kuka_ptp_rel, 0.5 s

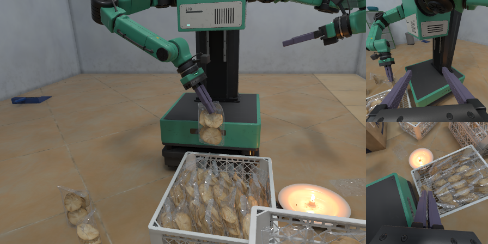R joints 80 39 -117 109 -106 31 14, 320 31 330, 8 51 -86, 88 -45 -18, 3. L joints -66 60 63 116 148 -115 84, 170 282 530, -41 -87 -29, -91 42 4, 80. Torso joints 292. Camera 1188 157 622, -90 -24 -36, -24 97 -5

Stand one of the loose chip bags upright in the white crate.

R: PTP_REL {A1 -0.93, A2 -2.08, A3 0.81, A4 1.59, A5 -4.63, A6 1.54, A7 5.20}
R: GRIP(0.3)
